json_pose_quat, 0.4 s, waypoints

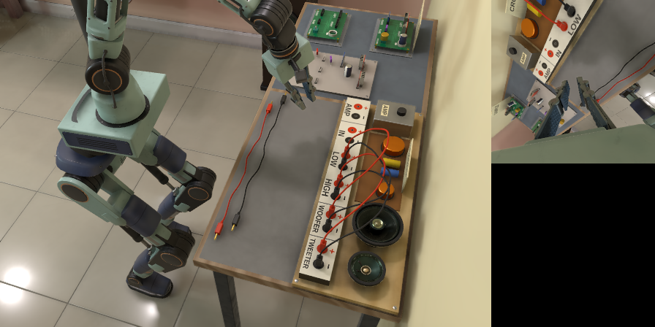R 528 40 996, 25 21 -94, -64 -70 -33, 21. Base. Camera 630 -831 1801, -19 61 -77, 97 24 -5
{"arm": {"position": [0.528, 0.040, 0.996], "rotation": [0.146, -0.918, 0.360, -0.081], "gripper": 0.021}, "base": [0.000, 0.000, 0.000]}

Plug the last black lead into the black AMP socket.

{"arm": {"position": [0.489, 0.083, 0.980], "rotation": [0.218, -0.839, 0.495, 0.060], "gripper": 0.020}}
